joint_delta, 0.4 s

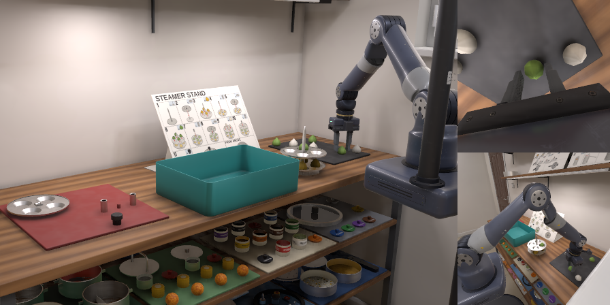R joints 13 60 70 0 50 0, 585 -122 34, 0 1 -100, -24 -97 0, 40. Torso joints 533. Base. Camera -971 1285 543, 84 -48 -26, -49 -87 3

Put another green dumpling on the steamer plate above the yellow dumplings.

R500504503499490501500 B500500500
